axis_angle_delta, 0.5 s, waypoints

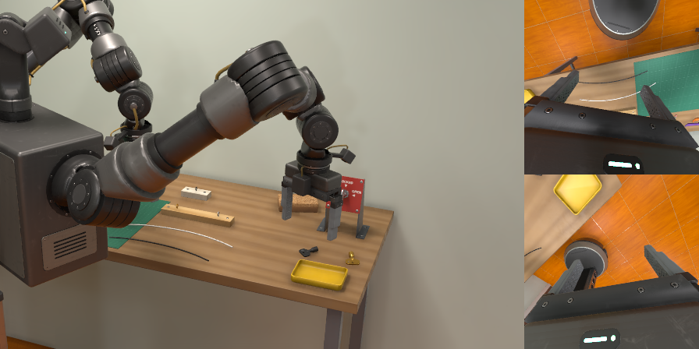R 437 -438 215, 0 0 -100, 0 -100 0, 110. L 316 -30 191, 0 0 -100, 0 100 0, 110. Base. Camera -591 -1251 860, 68 63 -38, 69 -72 5

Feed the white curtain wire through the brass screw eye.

right position: 0.1 0.2 0.1; rotation: -0.99 0.03 0.15 0.1
left position: -0.1 0.2 0.1; rotation: -0.85 -0.47 -0.24 0.1
base: 0.5 0.0 -2.4
